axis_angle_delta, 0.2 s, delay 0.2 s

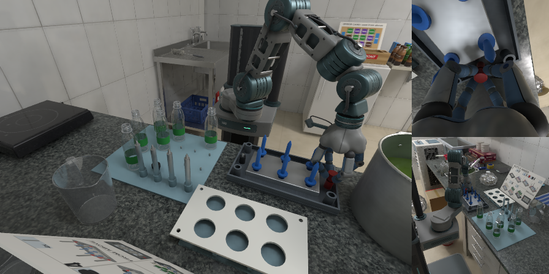R 417 404 69, 5 10 -99, -29 95 8, 22, tips 0 -20 156, 21 0 157, 0 21 156, -20 0 156. Base. Camera 978 228 484, -77 -32 -55, -39 92 1

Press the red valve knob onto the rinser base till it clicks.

position: -0.1 0.0 -1.1; gripper: 0.7; thumb: 0.0 2.0 -1.1; index: -3.3 0.0 -2.3; middle: 0.1 -3.4 -2.4; ring: 3.2 0.0 -2.1
base: 0.0 0.0 0.0
